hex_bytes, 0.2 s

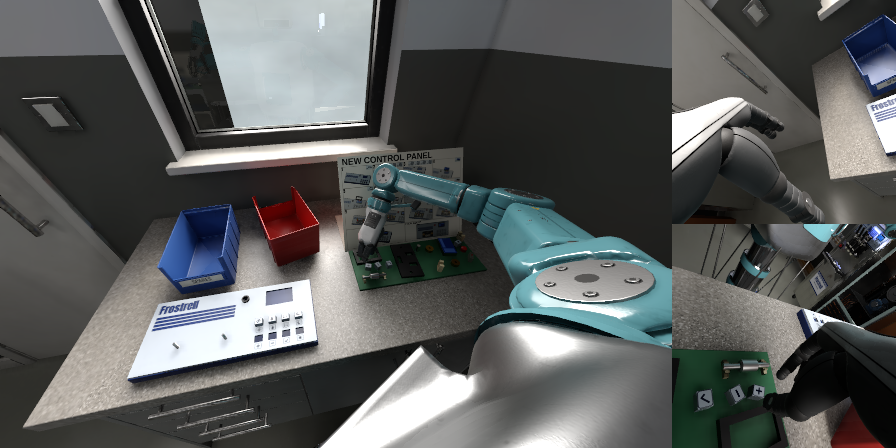R 95 499 433, 0 100 0, -55 0 -83, 11, tips 15 28 125, 15 65 125, 6 43 74. L -485 214 30, 0 100 0, 60 0 -80, 96, tips 15 12 123, 21 -106 124, 4 -106 125. Base. Head -37 41. Camera 566, 0 66 75, 100 0 0

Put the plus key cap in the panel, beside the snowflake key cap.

83D8038947FE8017EADFD800800800800800800800800800800800800800800800000800800800800800800800800800800800800800800
